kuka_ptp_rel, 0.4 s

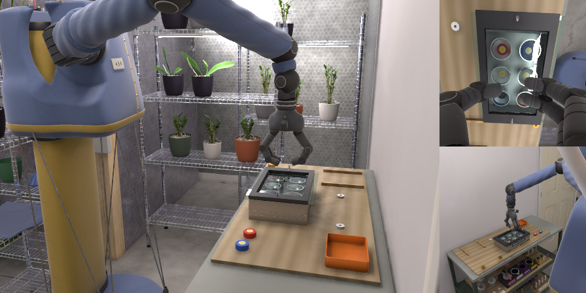R joints 109 35 -122 100 -67 10 -23, 797 -230 154, 1 -1 -100, -100 8 -1, 34, tips 0 -29 159, 15 27 161, -15 28 160. Torso joints 752. Base. Camera 871 -1509 551, -21 94 -26, 98 22 -1

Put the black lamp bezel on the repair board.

PTP_REL {A1 0.13, A2 -0.14, A3 0.06, A4 0.41, A5 -0.15, A6 0.20, A7 -0.83}
GRIP(34.1)
